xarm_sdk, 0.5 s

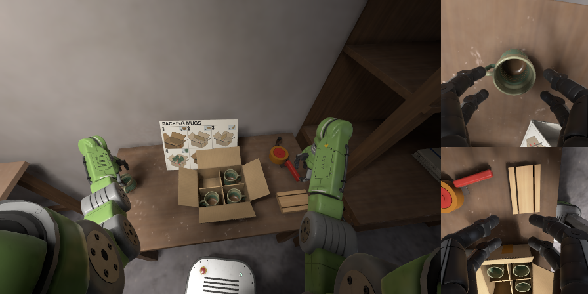R 499 -314 259, 0 -1 -100, -99 -14 0, 40, tips 18 -28 147, 18 28 146, -18 28 146, -18 -28 146. L 479 547 114, 0 0 -100, 95 30 0, 77, tips 18 47 147, 18 -47 147, -18 -47 147, -18 48 147. Base. Head 5 52. Camera 109 8 897, 61 5 -79, 9 -100 0
right.set_servo_cartesian([499.5, -314.3, 258.9, -179.9, -0.4, -81.9])
right.set_gripper_position(266)
right.move_thumb(18.5, -27.9, 146.6)
right.move_index(18.4, 27.6, 146.0)
right.move_middle(-18.4, 27.7, 146.5)
right.move_ring(-18.4, -27.9, 146.4)
left.set_servo_cartesian([479.1, 546.8, 113.6, -179.9, 0.2, 107.3])
left.set_gripper_position(521)
left.move_thumb(18.1, 46.5, 146.6)
left.move_index(18.4, -46.7, 146.7)
left.move_middle(-18.4, -46.7, 146.7)
left.move_ring(-18.4, 47.9, 146.8)
base.move(0.0, 0.0, 0.0)
head.move(5.0, 52.0)

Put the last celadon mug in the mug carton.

right.set_servo_cartesian([499.6, -314.2, 258.9, -179.9, -0.4, -81.9])
right.set_gripper_position(267)
right.move_index(18.4, 27.7, 146.0)
right.move_middle(-18.4, 27.5, 146.4)
right.move_ring(-18.4, -28.0, 146.4)
left.set_servo_cartesian([479.3, 546.3, 83.8, -180.1, 0.2, 107.3])
left.set_gripper_position(436)
left.move_thumb(18.1, 41.8, 146.6)
left.move_index(18.4, -37.9, 146.7)
left.move_middle(-18.4, -37.6, 146.7)
left.move_ring(-18.4, 38.9, 146.8)
base.move(0.1, 0.0, 0.0)
head.move(4.9, 52.0)
